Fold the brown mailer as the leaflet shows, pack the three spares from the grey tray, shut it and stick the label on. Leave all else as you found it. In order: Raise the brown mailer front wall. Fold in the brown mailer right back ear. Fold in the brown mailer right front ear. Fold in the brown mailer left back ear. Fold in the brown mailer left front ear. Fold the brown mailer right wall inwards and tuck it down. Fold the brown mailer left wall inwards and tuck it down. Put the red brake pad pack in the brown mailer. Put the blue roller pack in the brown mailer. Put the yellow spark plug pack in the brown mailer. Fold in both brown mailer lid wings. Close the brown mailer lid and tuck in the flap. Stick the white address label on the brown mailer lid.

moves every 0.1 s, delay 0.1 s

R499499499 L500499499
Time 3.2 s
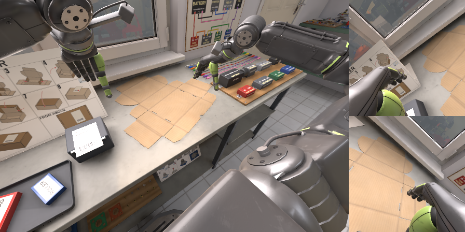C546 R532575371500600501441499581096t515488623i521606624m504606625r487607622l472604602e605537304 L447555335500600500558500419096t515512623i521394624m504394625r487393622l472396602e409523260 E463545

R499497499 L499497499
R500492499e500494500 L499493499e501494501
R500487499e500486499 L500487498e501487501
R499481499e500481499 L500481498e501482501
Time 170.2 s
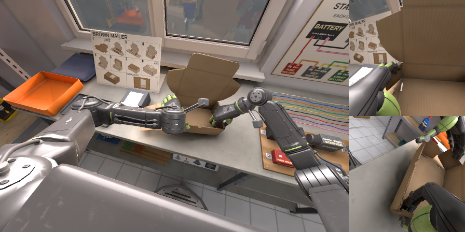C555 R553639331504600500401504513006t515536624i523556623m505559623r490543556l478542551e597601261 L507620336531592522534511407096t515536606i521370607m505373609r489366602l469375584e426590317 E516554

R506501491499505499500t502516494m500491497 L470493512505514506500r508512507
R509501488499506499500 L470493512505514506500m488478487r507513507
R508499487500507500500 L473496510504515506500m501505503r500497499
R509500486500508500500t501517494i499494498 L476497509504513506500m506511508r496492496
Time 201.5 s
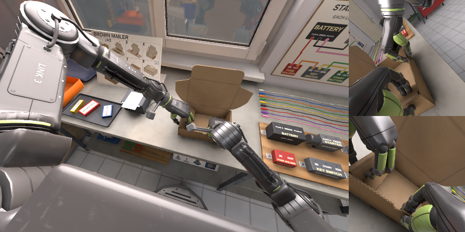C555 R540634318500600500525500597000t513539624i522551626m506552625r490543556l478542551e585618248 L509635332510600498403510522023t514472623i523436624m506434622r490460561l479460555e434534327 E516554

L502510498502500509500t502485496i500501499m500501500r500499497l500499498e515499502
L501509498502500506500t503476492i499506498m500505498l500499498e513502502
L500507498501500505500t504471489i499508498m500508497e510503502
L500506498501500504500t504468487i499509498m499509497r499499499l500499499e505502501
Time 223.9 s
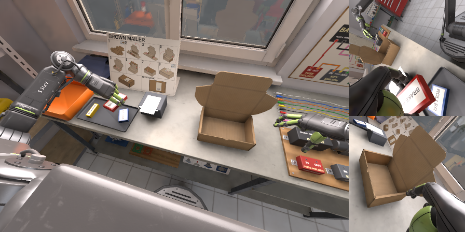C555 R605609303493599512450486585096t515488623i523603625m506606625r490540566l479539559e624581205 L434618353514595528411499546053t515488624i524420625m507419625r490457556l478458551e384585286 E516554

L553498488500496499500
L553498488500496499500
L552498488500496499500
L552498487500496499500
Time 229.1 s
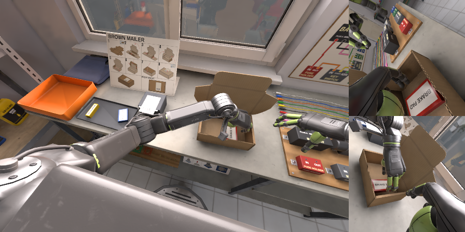C555 R604609303493599512450486585096t515488623i523603625m506606625r490540566l479539559e624581205 L569634326507595530403500523068t515495625i524412626m506411626r490459564l478460558e469604307 E516554

L481457501500499500500
L467470504500498500500r500501501l500501501
L456486506500498500500r500501501
L449495508500497500500e458504505
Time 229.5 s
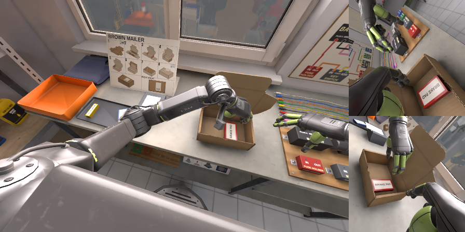C555 R604610303493599512450486585096t515488623i523603625m506606625r490540566l479539559e623581205 L558618328507595531402500521069t515495625i524411626m506411626r490460566l479461559e465600312 E516554

L448497507499497500500
L449497507499497500500
L449498507500497501500
L449498507500497501500
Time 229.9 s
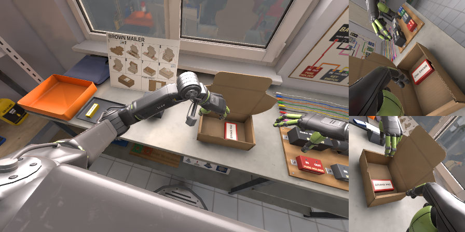C555 R604610303493599512450486585096t515488623i523603625m506606625r490540566l479539559e624581205 L536617332506595530401501517070t515495625i524411626m506411626r490460566l478461560e445602313 E516554

L448498508500497500500
L449498508500497500500
L449497509500496501500e454490490
L449497509500496501500
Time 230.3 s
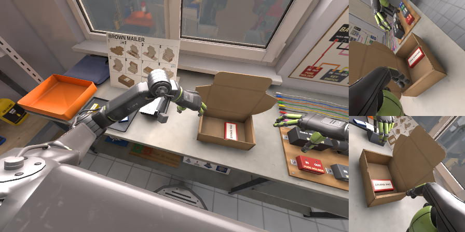C555 R604610303493599512450486585096t515488623i523603625m506606625r490540566l479539559e624581205 L514617336504595531401500512070t515495625i524411626m506411626r490460566l478461560e425601309 E516554

L450498509500496500500
L449498510500495500500
L449498511500495500500
L450498510500495500500
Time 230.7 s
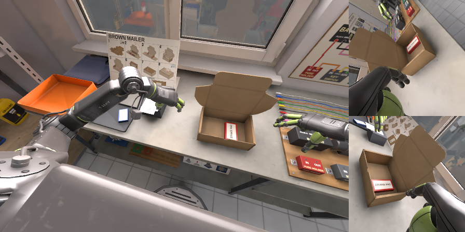C555 R605610303493599512450486585096t515488623i523603625m506606625r490540566l479539559e624581205 L491616341502595531400500505070t515495625i524411626m506411626r490460566l478461560e405596302 E516554

L450498510500495500500
L450499510500495501500
L449501511500494501500
L450503511500494500500
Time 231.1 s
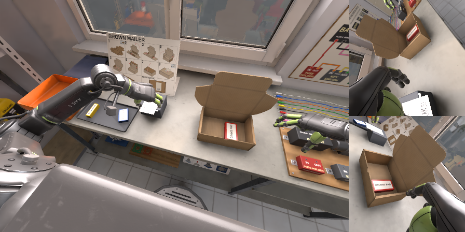C555 R605610303493599512450486585096t515488623i523603625m506606625r490540566l479539559e624581205 L469616346499595531400500497070t515495625i524411626m506411626r490460566l478461560e388586292 E516554

L450506511500495500500
L451510511500495500500e478461480
L451513511500495500500e482460483
L454513510500495501500
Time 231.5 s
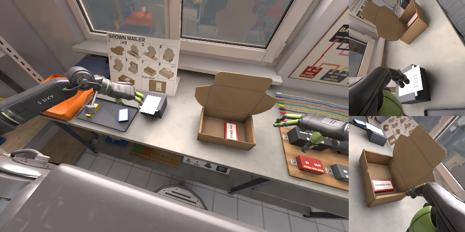C555 R605609303493599512450486585096t515488623i523603625m506606625r490540566l479539559e624581205 L448620351497595531401501489070t515495625i524411626m506411626r490460566l478461560e376571282 E516554

L461512508500496501500
L472508506500497500500
L487504502500498500500
L498500500
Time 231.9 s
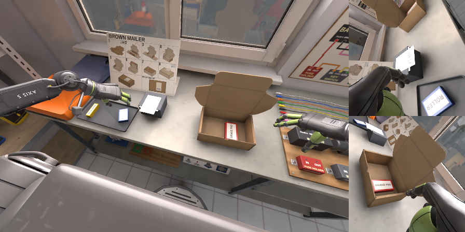C555 R605609303493599512450486585096t515488623i523603625m506606625r490540566l479539559e625581205 L433624355495595530401500484070t515495625i524411626m506411626r490460566l478461560e373557279 E516554

hold
hold
L498517498500499500500m500501500
L496535498500498500500t500495500i500502500m500503499r500500499l500500499
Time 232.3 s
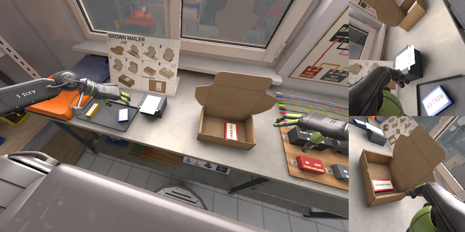C555 R605609303493599512450486585096t515488623i523603625m506606625r490540566l479539559e624581205 L433625355495595531401500483070t515495625i524411626m506411626r490460566l478461560e373556279 E516554

L496539498500498500500t500500499i500499500m500501500r500499500l501500500
L497534499t500495500i500502500m500503500r500500499l500500499
L499527500t500499500i500503500m500501500r500500501l501500500
L500520500t500496501i500501500m500502500r499500500
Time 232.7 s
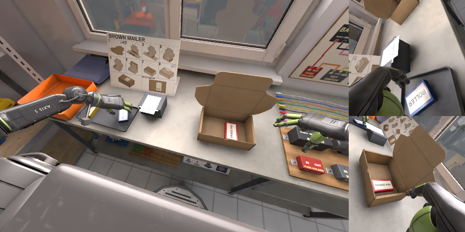C555 R605609303493599512450486585096t515488623i523603625m506606625r490540566l479539559e625581205 L431641354495595530402500481065t515492624i524412626m506414626r490460565l479461559e374569277 E516554

L500510499t499500500i500502500r500500501
hold
Lt500501500
Lt500496500i500504500m500505500
hold
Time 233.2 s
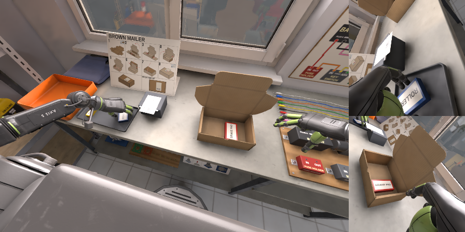C555 R605609303493599512450486585096t515488623i523603625m506606625r490540566l479539559e624581205 L431646354494595530402500481062t515492625i524414626m506415626r490460566l479461559e375574277 E516554

Li500504500m500505500
Lt500496500i500505500m500505500
L500499500m500505500
Lt500496500i500505500m500505500
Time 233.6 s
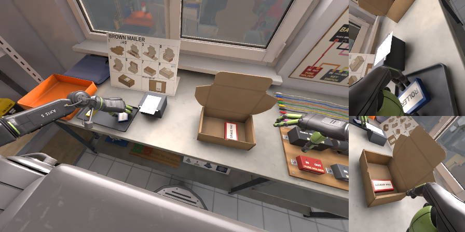C555 R605609303493599512450486585096t515488623i523603625m506606625r490540566l479539559e624581205 L431646354494595530402500481052t515487625i524419626m506421626r490460566l479461559e375574277 E516554

Lt500501500i500505500m500501500
Li500506500
Lt500498499i500501499m500502499
Lt501492499i500501499m500504499r500500499
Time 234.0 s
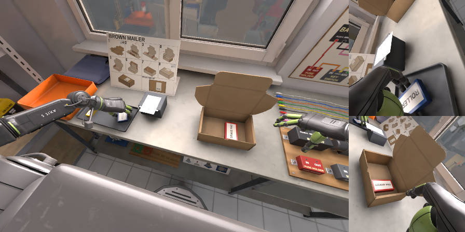C555 R605609303493599512450486585096t515488623i523603625m506606625r490540566l479539559e624581205 L431645354494595530402500481049t515487625i524425626m506423626r490460566l479461559e375574277 E516554

Lt501487498i499503499m500506498r500500497l500500498
Lt501487499i499505500
Li499506500m500506499r500500497l501500497
Lm500506499r500500497
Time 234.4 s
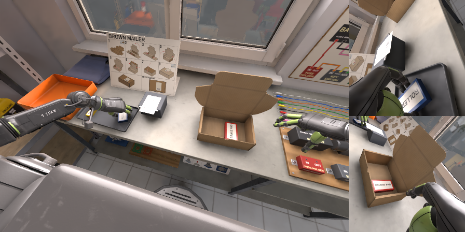C555 R605609303493599512450486585096t515488623i523603625m506606625r490540566l479539559e624581205 L431646354494595530402500481046t515485624i524424625m506424625r490460564l479461558e375574277 E516554

Li500506499m500507499r500500497l501499497
Lr500500497
hold
Lt500488498r500500497l500500498
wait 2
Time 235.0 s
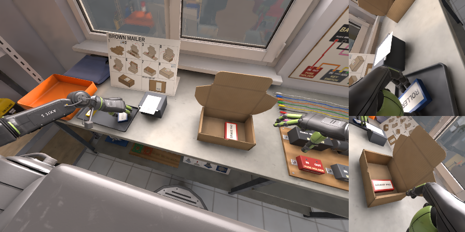C555 R605609303493599512450486585096t515488623i523603625m506606625r490540566l479539559e624581205 L431646354494595530402500481045t515485624i524425625m506425625r491460559l479460553e375574277 E516554

Lr499499498l500499499
hold
L501499500
Lr500498499l500499499
hold
L500499499
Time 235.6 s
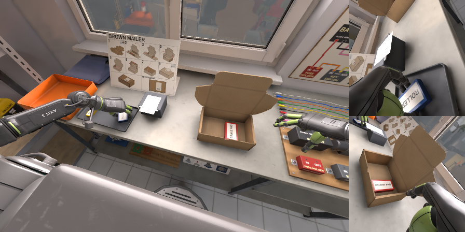C555 R605609303493599512450486585096t515488623i523603625m506606625r490540566l479539559e624581205 L431646354494595530402500481045t515485624i524425625m506425625r490458556l478459551e375574277 E516554

hold
Lt500491499i499504499m500505498
Lt500497500i500501500m500502500
Lt500501500i500499500m500499500
Lt500503500i500497500m500497500
Lt500503500i500496500m500496500
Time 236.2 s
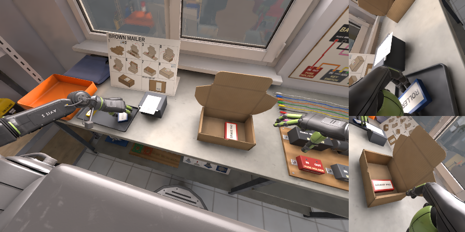C555 R605609303493599512450486585096t515488623i523603625m506606625r490540566l479539559e624581205 L431646354494595530402500481048t515487624i524424625m506424626r490458556l478459551e375574277 E516554

Li500497500
Lt500499500i500497500m500497500r500501502l500501501
L500501500r500503503l501503503
L500502500t500494500i500505500m500505500r500502510l501502508
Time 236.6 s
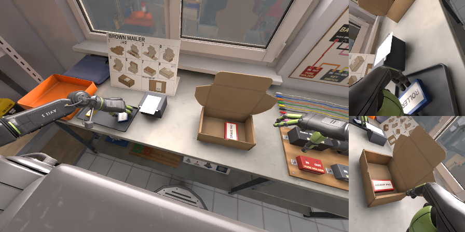C555 R605609303493599512450486585096t515488623i523603625m506606625r490540566l479539559e624581205 L431646354494595530402500481053t515488624i524420625m506420626r490458557l478459552e375574277 E516554

L500502499t500494500i500505500
Li500505500
Lt500501500i500505500m500500499
Lt500499500i500501500m500502499
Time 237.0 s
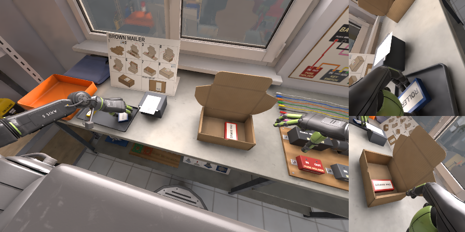C555 R605609303493599512450486585096t515488623i523603625m506606625r490540566l479539559e624581205 L431646354495595531402501481048t515485624i524423625m506423626r490460566l479461559e375575277 E516554

Lt500494500i500502500m500504499r500500499
Lt501489499i500504499m500506499r500500497l500500498
Lt501487498i500505499m500506499
Li500506499r500500497l501500497
Lm500507498r500500497
Lr500500497l501499498
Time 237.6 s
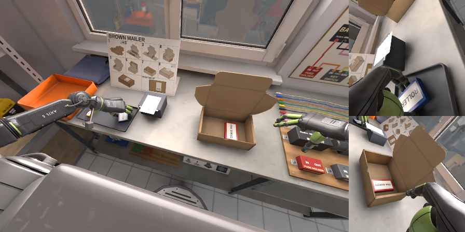C555 R605609303493599512450486585096t515488623i523603625m506606625r490540566l479539559e624581205 L432646354495595531402501481045t515484624i524423625m507423625r490460563l479461557e375575277 E516554

Lr500500497l500500498
hold
Lm499507499r500500497l500500498
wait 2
L500486499r500499498l500499498
L500469499
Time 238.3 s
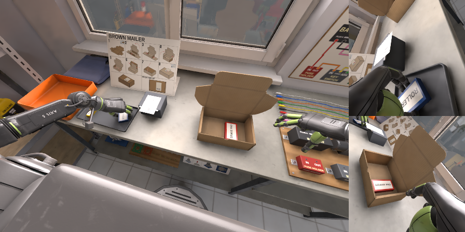C555 R605609303493599512450486585096t515488623i523603625m506606625r490540566l479539559e624581205 L432646354495595531402501481045t516484624i524423625m506424625r491460558l479460553e375575277 E516554

L500455500
L503450498t500488499r499499499l500499499
L516452495500502500500
L530463492500504500500
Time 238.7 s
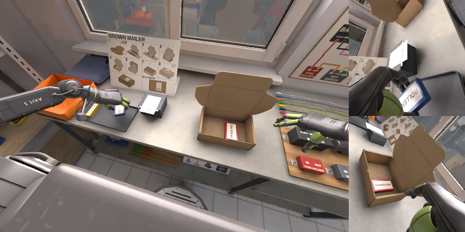C555 R605609303493599512450486585096t515488623i523603625m506606625r490540566l479539559e625581205 L432629354494595531402500481045t516484624i524424625m506424625r490459557l478459551e373557278 E516554

L538478490500505500500r500498500
L543491490500506500500
L548497490500507500500
L551498489500507500500
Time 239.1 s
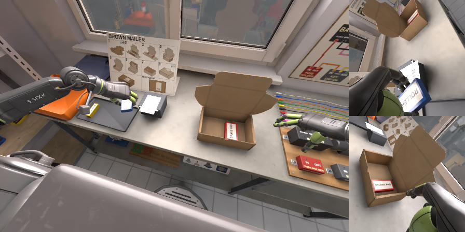C555 R605609303493599512450486585096t515488623i523603625m506606625r490540566l479539559e624581205 L448618350496595531401500488045t515484625i524424625m506424625r490457556l478458551e375569280 E516554

L552498488500507499500
L551498487500507499500
L551498487500507500500
L551498488500507500500
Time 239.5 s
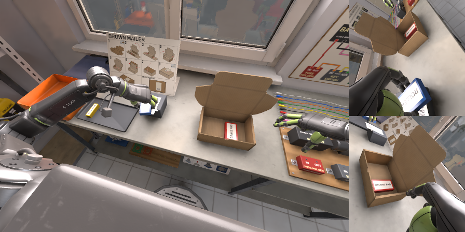C555 R605609303493599512450486585096t515488623i523603625m506606625r490540566l479539559e624581205 L470618345500595531400500499045t515484625i524424625m506424625r490457556l478458551e387586290 E516554

L552498488500507499500
L551498488500507499500
L551499488500507500500
L550500490500506500500
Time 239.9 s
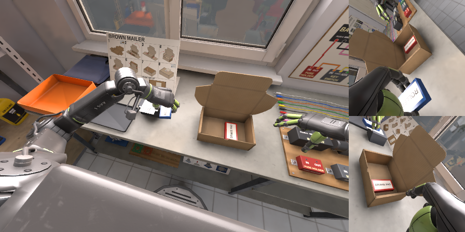C555 R605609303493599512450486585096t515488623i523603625m506606625r490540566l479539559e624581205 L494617339503595531400500510045t515484625i524424625m506424625r490457556l478458551e404597301 E516554

L551501491500505499500
L551501492500504499500t499488498m500506499r500500499
L551502492500503499500
L551503493500503500500
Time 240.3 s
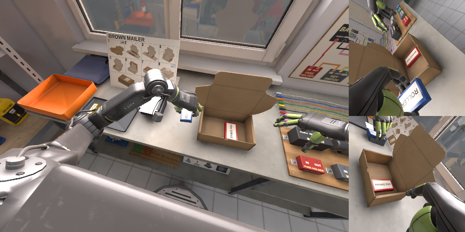C555 R605609303493599512450486585096t515488623i523603625m506606625r490540566l479539559e624581205 L516618335505595530402500518045t515484625i524424625m506424625r490457556l478458551e425602309 E516554

L551504494500503500500
L550505495500502499500e544498505
L543515495500502499500
L534529496
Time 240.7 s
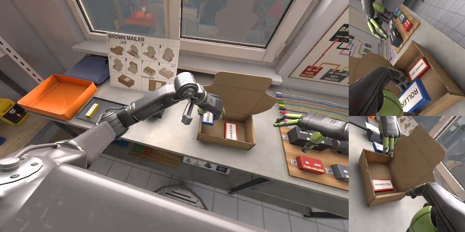C555 R604610303493599512450486585096t515488623i523603625m506606625r490540566l479539559e624581205 L539621332506595530402500522045t514484624i524424625m506424626r490457556l478458551e446603312 E516554

L519540498
L506546500
L498541500
L497531500
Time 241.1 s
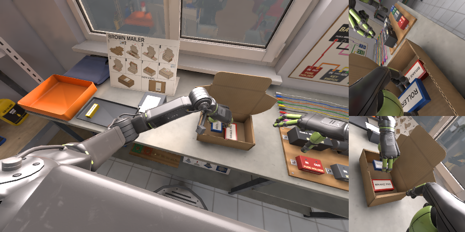C555 R604610303493599512450486585096t515488623i523603625m506606625r490540566l479539559e623581205 L550637331507595530403500523045t514484624i524424625m506424626r490457556l478458551e453608307 E516554

L498518500
hold
Lt501488498m500507498
hold
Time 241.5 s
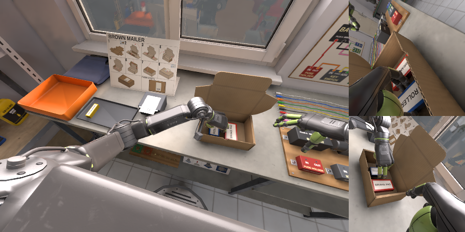C555 R604610303493599512450486585096t515488623i523603625m506606625r490540566l479539559e624581205 L550646331507595530403500523045t514484624i524424625m506424626r490457556l478458551e452611304 E516554

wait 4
L498499500
hold
hold
L499499499
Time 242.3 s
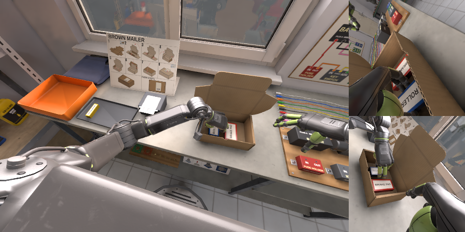C555 R604610303493599512450486585096t515488623i523603625m506606625r490540566l479539559e624581205 L549646331507595530403500523045t515484624i524424625m506424625r490457556l478458551e452611304 E516554

Lt501493499i499503500m500504499
Lt500499500i500501500m500501500
Lt500502500i500498500m500498500
Lt500503500i500496500m500496500
Lt500507500i500491500m500491500r500501501l500501501
Lt500507500i500490500m500492500r500501502
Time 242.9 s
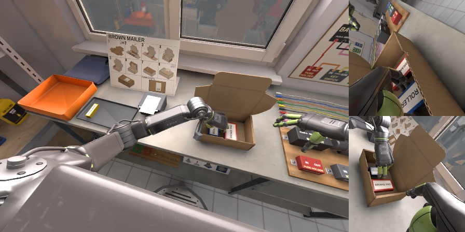C555 R604610303493599512450486585096t515488623i523603625m506606625r490540566l479539559e624581205 L549646331507595530403500523050t515487624i524422625m507422625r490457556l478458551e452611304 E516554

Lt500504500i500491500m500495500r500502506l500501504
Li500496500r500501504l501501504
Li500501500r500501503l501501506
Lr500500502
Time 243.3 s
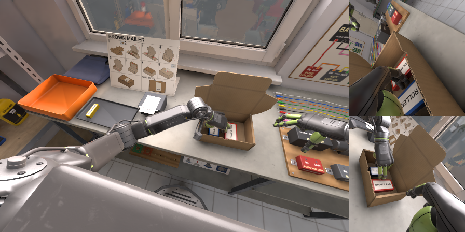C555 R604610303493599512450486585096t515488623i523603625m506606625r490540566l479539559e624581205 L549646331507595530403500523064t515492624i524412625m507415625r490459560l478460554e452611304 E516554

L499494499i500502500l500501504
L499480499m500499500r500500502l500500502
L499466500r500500502e502488513
L499455499r500500502
